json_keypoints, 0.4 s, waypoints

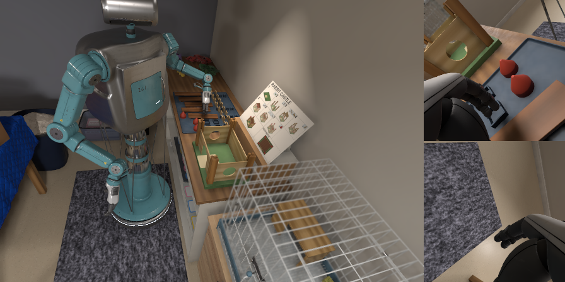R 156 -361 732, -53 -18 -83, 74 -57 -35, 96, tips 15 -12 123, 21 106 124, 4 106 125. L 169 502 868, 0 0 -100, -65 76 0, 58, tips 15 -10 124, 21 -83 125, 4 -84 125. Base. Camera 811 -725 1774, -30 70 -65, 85 51 15
{"right": {"points": [219.3, -339.3, 831.5, 112.6, -327.6, 752.5, 198.5, -394.1, 711.8], "thumb": [15.1, -12.0, 123.1], "index": [21.2, 105.6, 124.2], "middle": [4.1, 106.3, 125.3]}, "left": {"points": [168.7, 502.6, 988.5, 143.6, 532.2, 868.3, 194.8, 472.8, 868.6], "thumb": [14.7, -10.0, 124.3], "index": [21.1, -83.3, 125.2], "middle": [4.2, -83.6, 125.2]}, "base": [0.0, 0.0, 0.000]}

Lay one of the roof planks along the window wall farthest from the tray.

{"right": {"thumb": [15.0, -12.0, 123.1], "middle": [4.0, 106.3, 125.3]}, "left": {"points": [169.7, 501.3, 943.0, 143.6, 532.1, 823.4, 194.6, 472.7, 822.7], "thumb": [14.8, -10.0, 124.4], "index": [21.0, -83.2, 125.1], "middle": [4.2, -83.8, 125.2]}, "base": [0.0, 0.2, 0.001]}
